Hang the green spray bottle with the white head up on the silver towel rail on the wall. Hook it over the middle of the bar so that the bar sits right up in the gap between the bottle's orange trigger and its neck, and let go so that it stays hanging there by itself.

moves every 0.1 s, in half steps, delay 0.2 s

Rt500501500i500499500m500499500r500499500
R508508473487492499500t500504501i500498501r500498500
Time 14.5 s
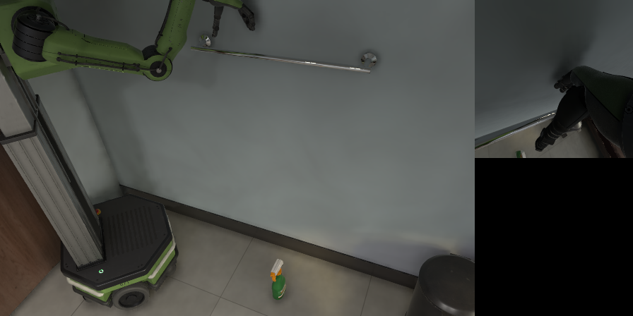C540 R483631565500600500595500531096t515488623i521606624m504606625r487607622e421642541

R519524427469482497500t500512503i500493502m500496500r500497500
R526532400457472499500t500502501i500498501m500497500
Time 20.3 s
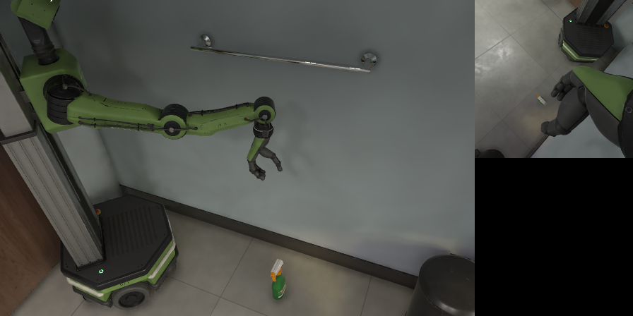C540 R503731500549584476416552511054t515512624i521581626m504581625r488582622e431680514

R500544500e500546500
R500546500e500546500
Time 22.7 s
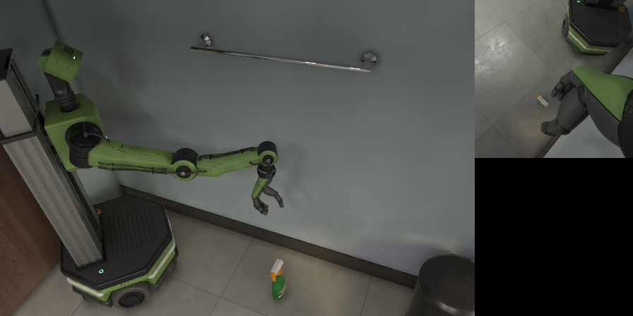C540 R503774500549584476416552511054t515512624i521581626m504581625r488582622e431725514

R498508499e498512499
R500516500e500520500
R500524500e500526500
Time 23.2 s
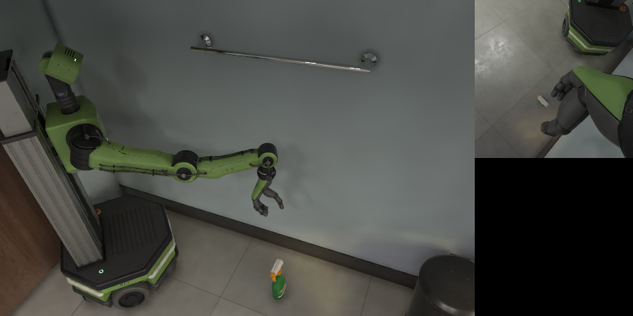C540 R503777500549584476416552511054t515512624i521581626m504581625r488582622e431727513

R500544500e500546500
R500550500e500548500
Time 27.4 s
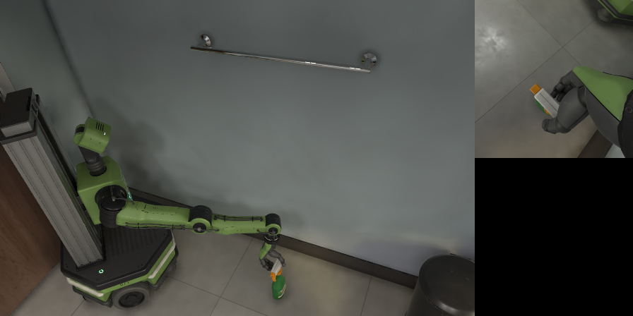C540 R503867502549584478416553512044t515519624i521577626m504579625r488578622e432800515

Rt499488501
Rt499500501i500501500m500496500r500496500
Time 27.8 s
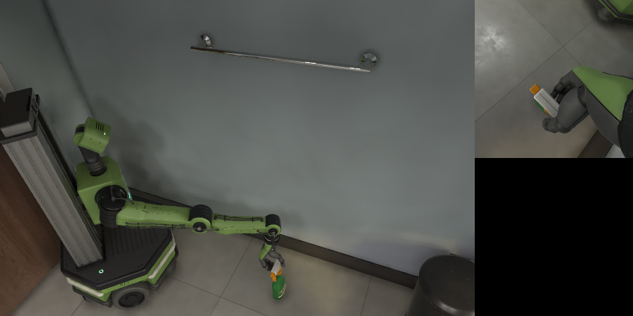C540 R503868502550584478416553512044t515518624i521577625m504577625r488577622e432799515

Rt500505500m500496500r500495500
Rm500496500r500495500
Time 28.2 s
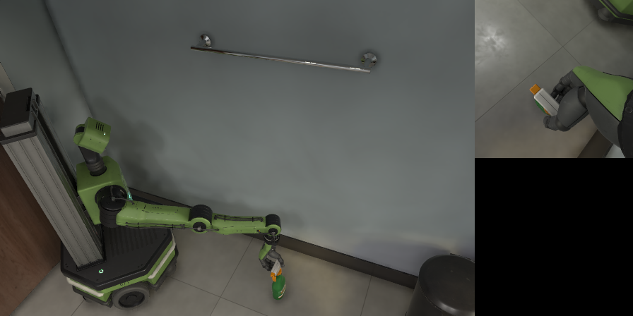C540 R503868502550584478416553512035t515524624i521576625m504571625r488571622e432799515

Rt500500499m499500500r500498500
Rt501516496i500491499m500495499r500501500
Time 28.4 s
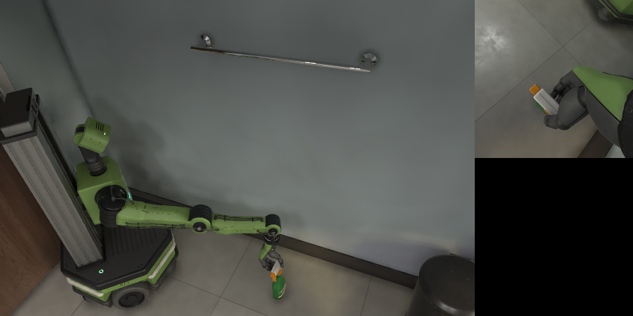C540 R503868502550584478416553512033t515525625i521576625m504570625r488567622e432799515

Rt503530489i499481496m500489497
Rt505541481i499475493m501486495
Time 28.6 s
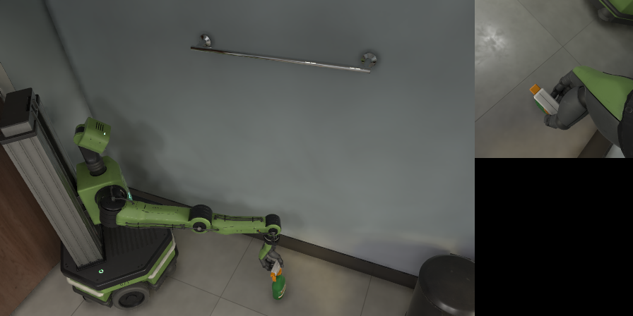C540 R503868502550584478416553512032t515526624i521576625m504571625r488566622e432799515

R502500501t504538482m501485495
Ri500475492m501483494r500499500
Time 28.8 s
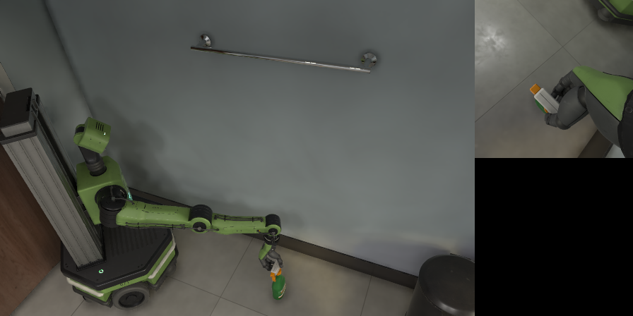C540 R503868502549584478416552512027t516530623i521573625m504570625r488567622e432799515

hold
hold
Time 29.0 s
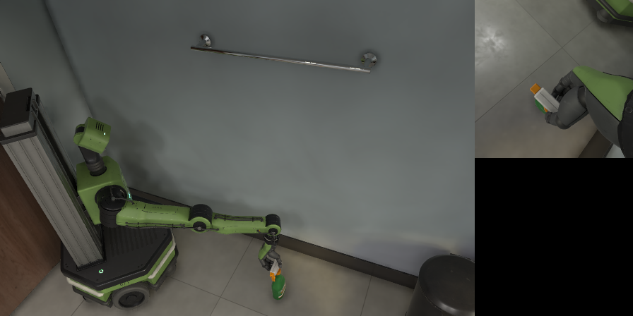C540 R503868502548585478415552512025t515532623i521573625m504571625r488568622e432798515

hold
R507496499r500493498
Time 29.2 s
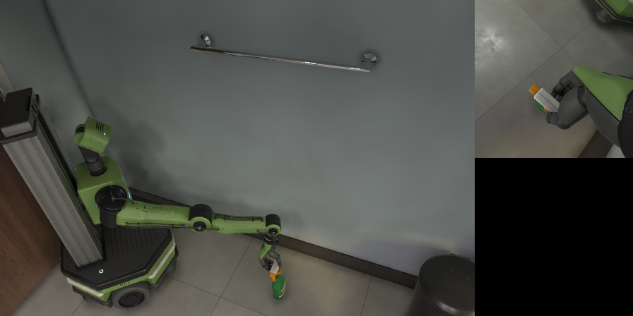C540 R503868502548585478415551512025t515532623i522573625m504571625r488567622e433798515

R507488499e496498500
R505476498e498486499
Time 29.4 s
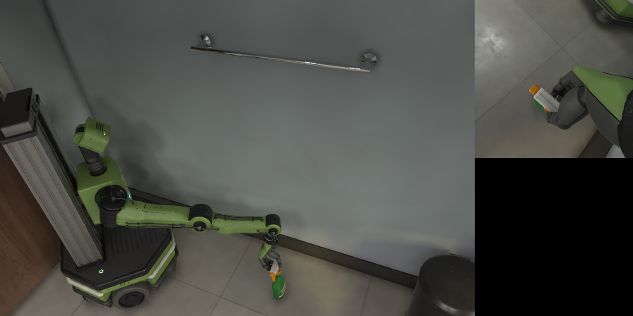C540 R503867502548585478415551512025t515532623i522573625m504571625r488567622e433798515

R504464500t505535483i498475492m500481493r501494498e498476499
R502454501499500497500e498474499
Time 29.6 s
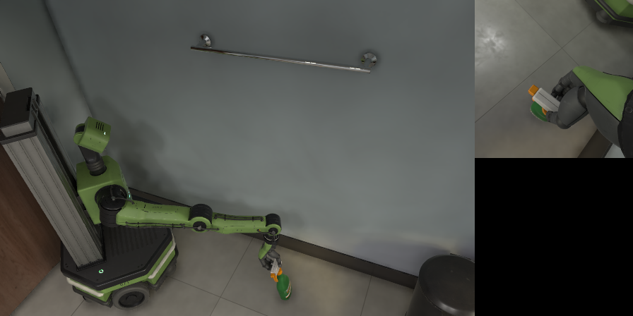C540 R503866502549585478415552512021t515534623i522570625m504569625r487566621e432798515

R501448503e497468501
R502444501e500458500
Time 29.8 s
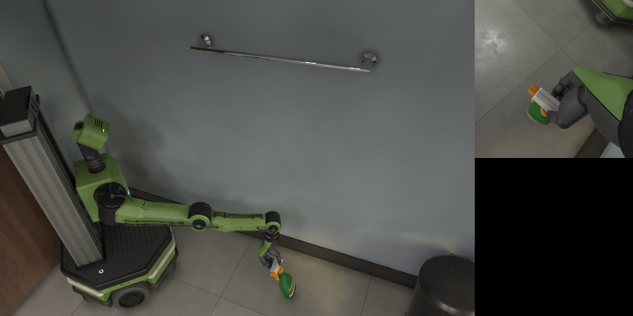C540 R503862502549584478415552512020t515534623i521570625m504568625r488565621e432795515

R500450500e500456500
R500452500e500456500
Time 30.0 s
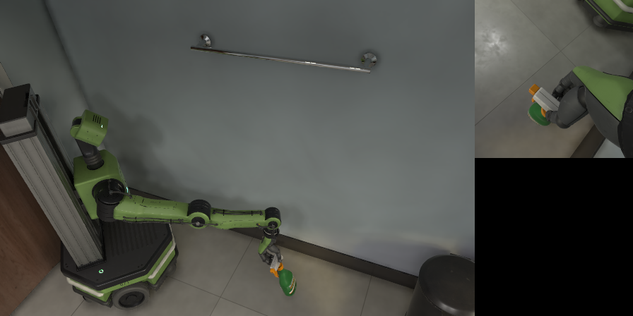C540 R503856502549584477416552511020t516534623i520570625m503567625r488563621e432791515

R502452501e500456500
R500450500e500456500
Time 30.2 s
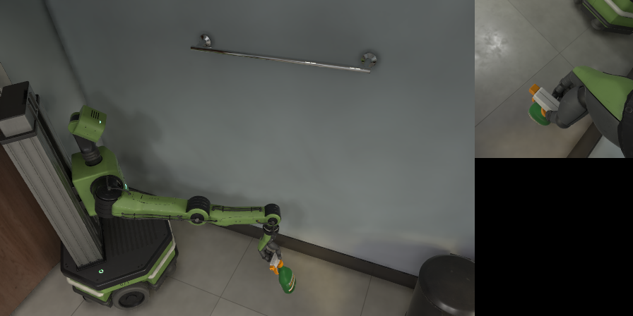C540 R503851502549584477415552511020t516534623i520570625m503567625r488563621e432786515

R500452500e500456500
R500452500t503535482e500456500
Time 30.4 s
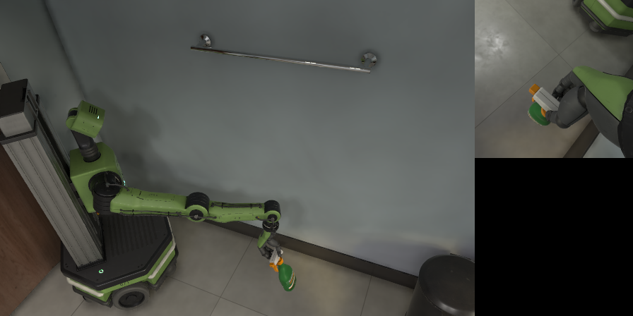C540 R503846502549584477415552511020t516534623i520570625m503567625r488563620e432781515

R502452501e500456500
R502452501e500456500
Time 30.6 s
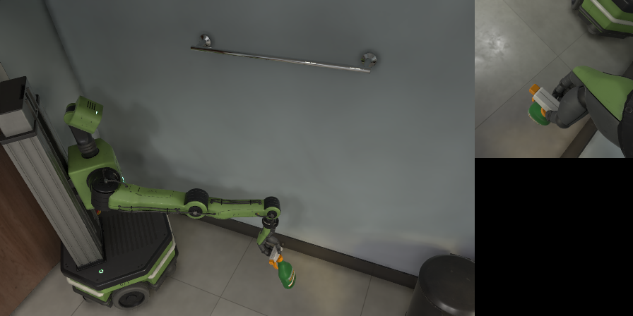C540 R503841502549584477415552511020t516534623i520570625m503567625r488563620e432776515

R500452500e500456500
R500450500e500458500
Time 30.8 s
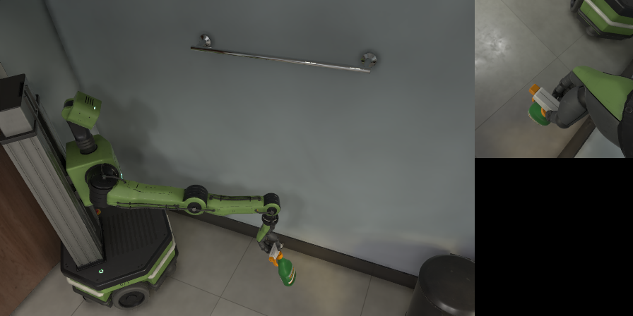C540 R503837502549584477416552511020t516534623i520570625m503567625r488563620e432771515

R500450500e500458500
R500450500e500456500
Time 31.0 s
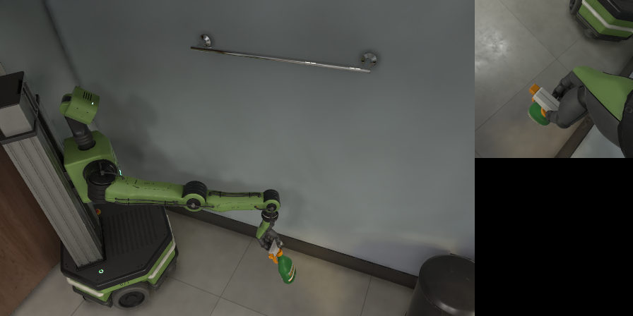C540 R503832502549584477415552511020t516534623i520570625m503567625r488563620e432766515

R500452500t502535482m502483492r500497500e500456500
R502452501e500456500
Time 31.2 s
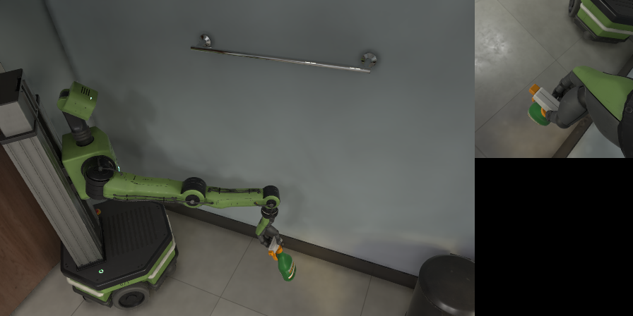C540 R503826502549584477415552511020t516534623i520570625m503567625r488563620e432761515

R502452501e500456500
R499452502r500495499e500458500
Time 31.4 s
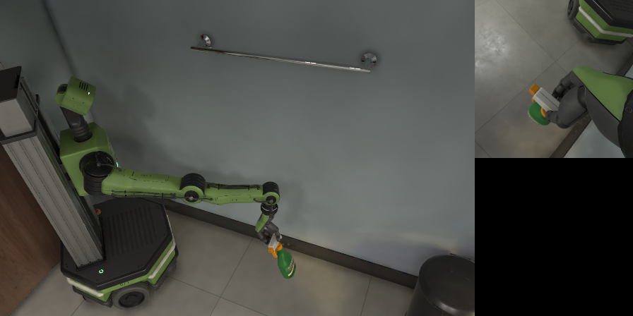C540 R503822502549584477415552511020t515534623i520570625m504568625r488564621e432756515

R499452502e500458500
R500458500e500456500
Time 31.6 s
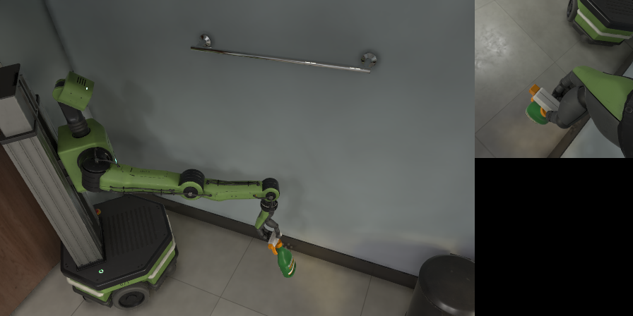C540 R503817502549584477416552511020t515534623i520570625m504568625r488564621e432751515

R502464501e500456500
R502474501r500497499e500470500
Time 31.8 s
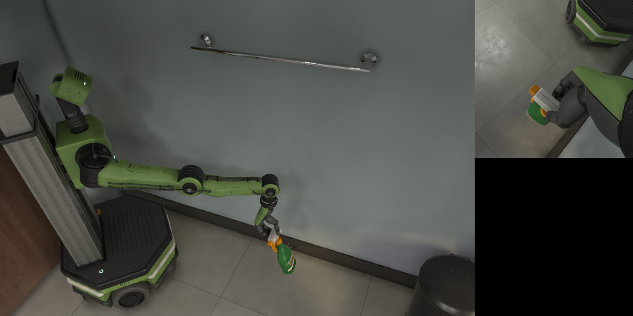C540 R503812502549584477415552511020t515533623i520569625m504567625r488563621e432746515

R502484501e500488500
hold
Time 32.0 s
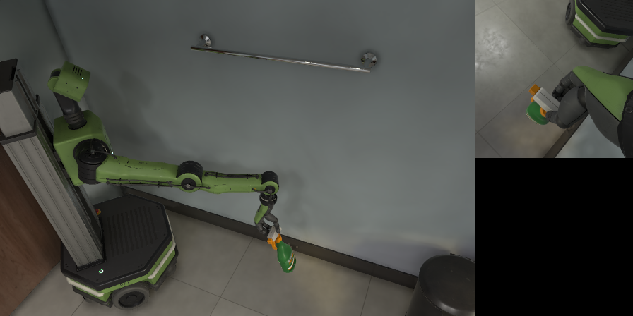C540 R503809502549584478416552512020t515533623i520569625m504567625r488563622e432741515

hold
hold
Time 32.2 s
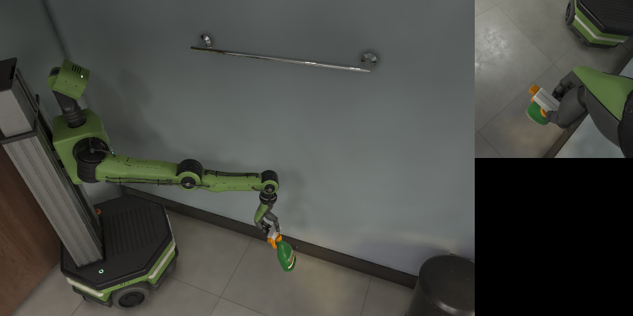C540 R503808502549584478416552512020t515533623i520569625m504568625r487564622e432739515

R502490501499500497500
R502482501e500490500
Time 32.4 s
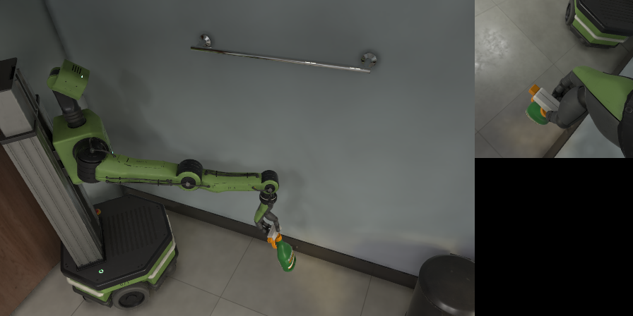C540 R503808502549584478416552512020t515533623i520569625m504568625r487564622e432739515

R500472500e500470500
R500462500t502535483i501477492m500482492r500496499e503464499
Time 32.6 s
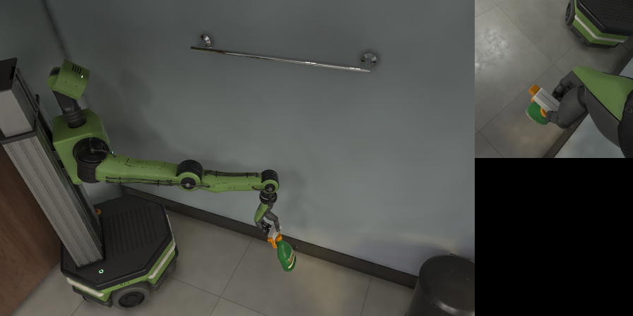C540 R503807502549584477416553511020t515533623i520569625m504568625r487564622e432740515

R500456500e500462500
R502448501e500456500
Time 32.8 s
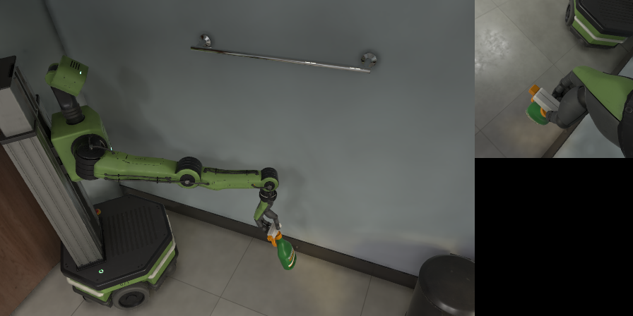C540 R503804502550584477416553511020t515533623i520569625m504567625r487564622e432736515

R502438501e500454500
R500436500e500456500
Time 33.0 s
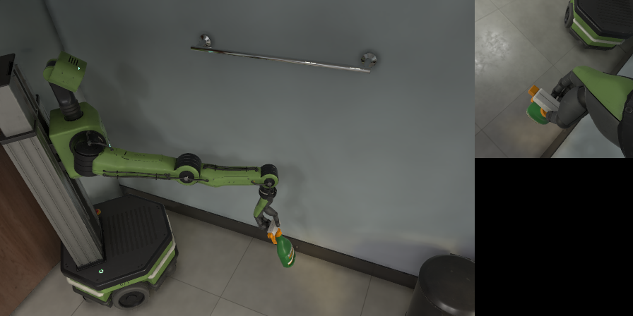C540 R503799502549584477416553511020t514533623i522569625m503567625r487564622e432732515

R500442500e500458500
R499450502e500458500
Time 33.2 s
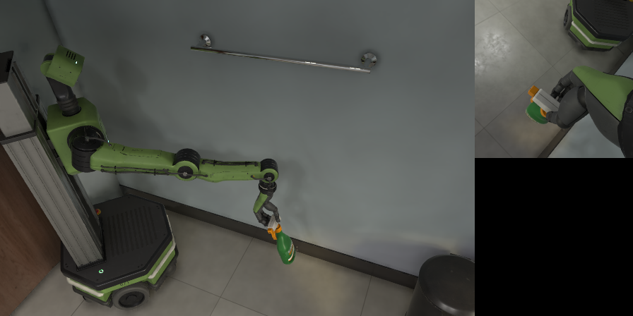C540 R504793502549584477416553511020t514533623i522569625m503567625r487564622e432727515

R499454502e500456500
R499454502e500456500
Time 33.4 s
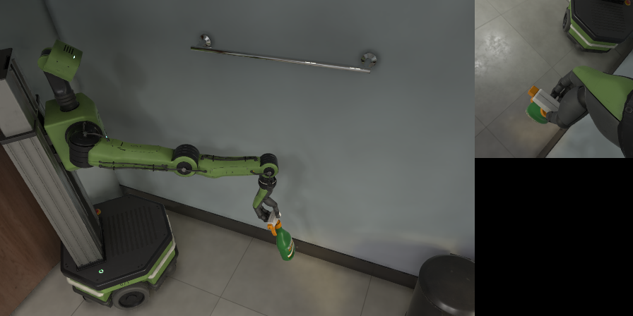C540 R504787502549584477416552511020t514532623i522569625m503567625r487564622e432722515

R500452500e500456500
R500448500e500456500
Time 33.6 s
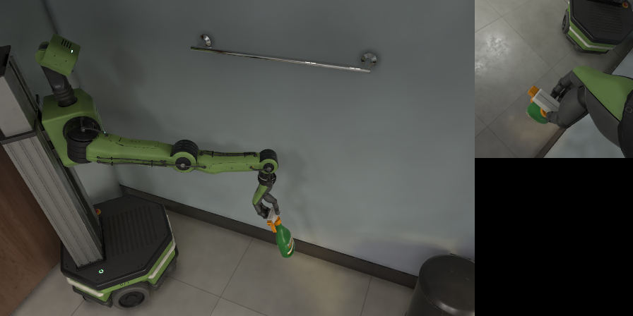C540 R503783502549584477416552511020t514532623i522568625m503567625r487564622e432717515

R500448500e500456500
R500450500e500456500
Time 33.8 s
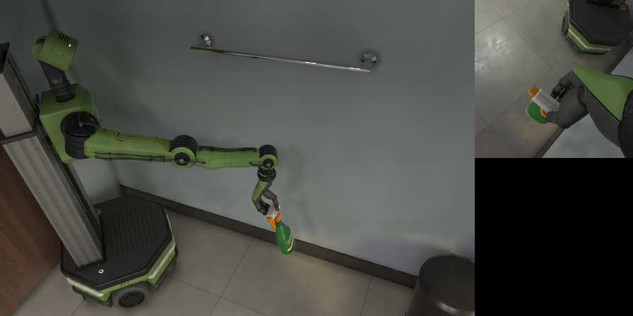C540 R503777502549584477416552511020t514532623i522568625m503567625r487564622e432712515

R500452500e500456500
R497452501e500456500
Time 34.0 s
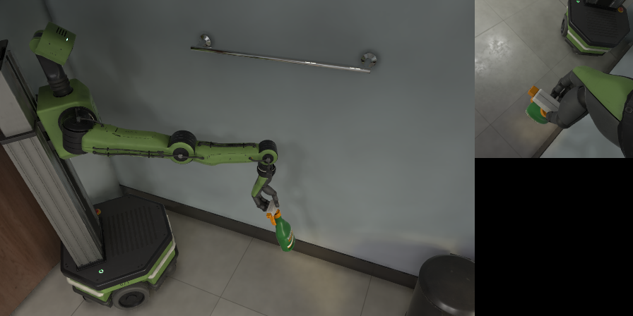C540 R504772502549584477416552511020t514532623i522568625m503567625r487564622e432707515

R499450502e500456500
R499450502e500456500
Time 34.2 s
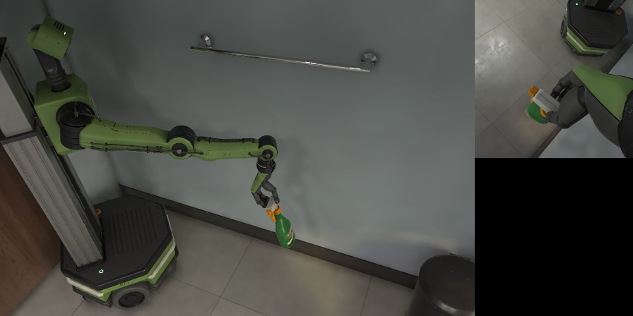C540 R504767502549584477416552511020t514532623i522568625m503567625r487564622e432702515

R500450500e500456500
R500450500e500456500
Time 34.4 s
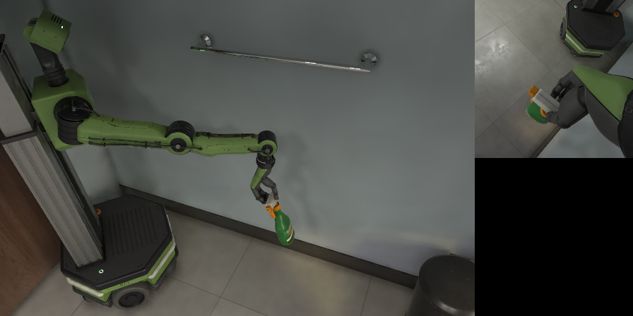C540 R503762502549584477416552511020t514532623i522568625m503567625r487564622e432697515

R500452500t504536482m502483492e500456500
R499456502e500456500
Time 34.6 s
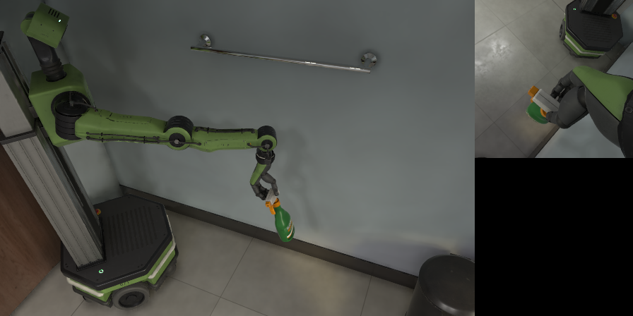C540 R504757502549584477416552511020t514532623i522568625m503567625r487564622e432692515

R499464502e500454500
R500472500e502468501
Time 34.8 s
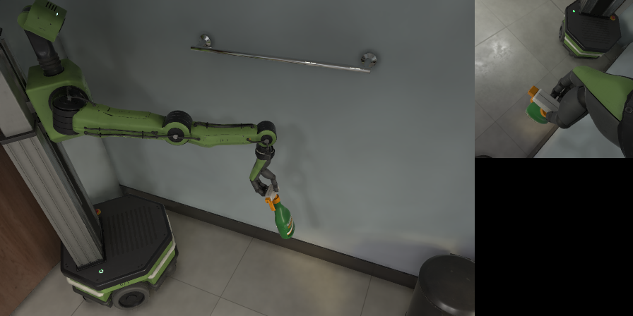C540 R504753502549584477416552511020t514532623i522568625m504567625r487564622e432687515

R500482500e502486501
Re502498501
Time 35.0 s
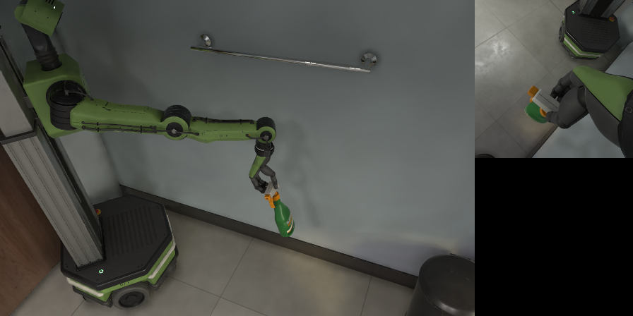C540 R503749502550584477416553512020t514532623i522568625m505567625r487564622e432682515

hold
hold
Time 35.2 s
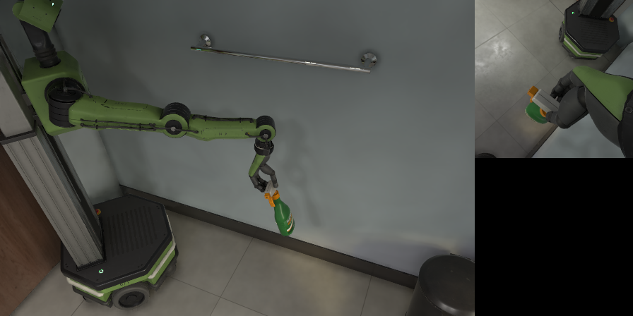C540 R503748502550584477416553511020t514532623i522568625m505567625r487564622e432680515

R500468511499520497500
R497444521499542497500
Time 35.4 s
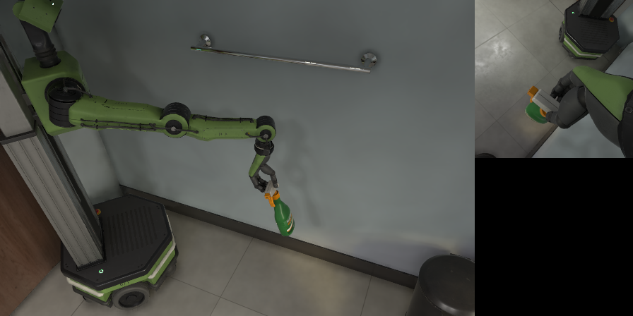C540 R503748502550584477416553511020t514532623i522568625m505567625r487564622e432679515

R495434522499550497500t505536483i498479493r501495498
R493436516497550497500
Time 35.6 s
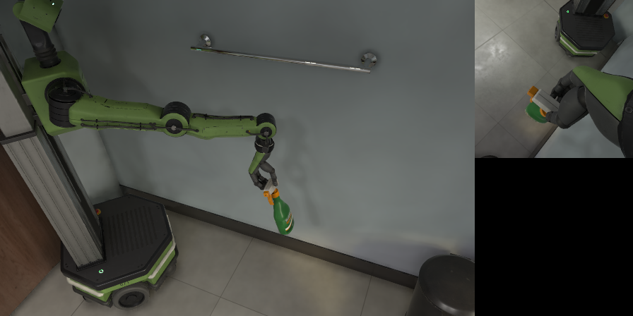C540 R503745503547584472418553520020t514532623i522568625m505567625r487564622e432679516

R494436513497550497500
R496436509498550495500t504536482r500494498
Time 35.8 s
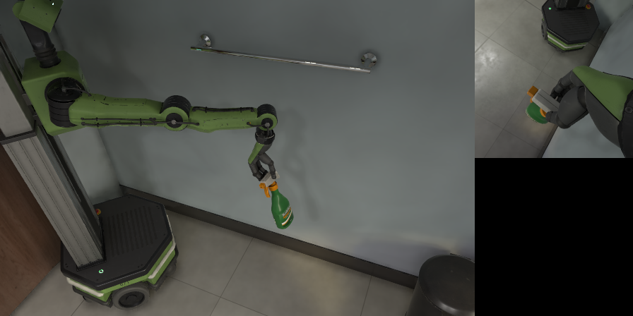C540 R502738505541583463423554535020t515532624i522568625m505567625r487564621e433674517

R492436508496550494500
R493436506495550496500e502480501
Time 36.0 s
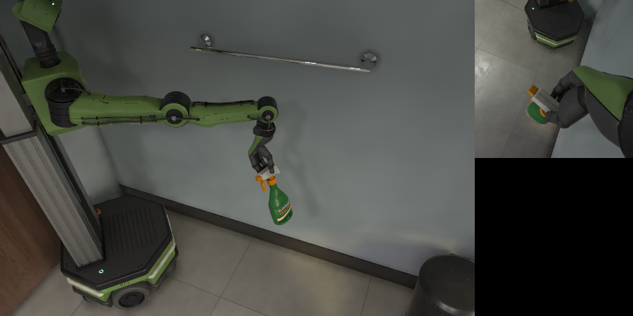C540 R502731506535582455432555548020t515532624i522568625m505567625r488563621e434671518

R494436504496550494500e502490496
R493440501496550494500r501496499e502490495
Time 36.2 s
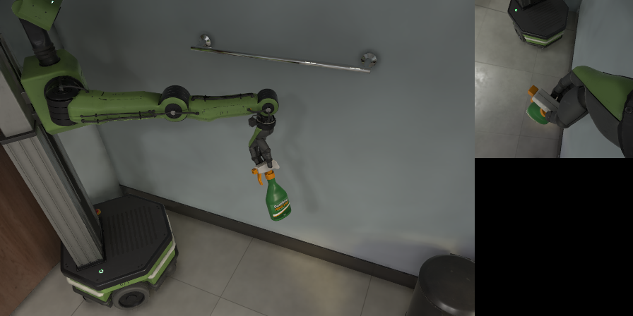C540 R501724506527581448443557560020t515532624i522568625m505567625r487563621e434666518

R494436499496550494500e501478492
R492438499497550492500e501480492
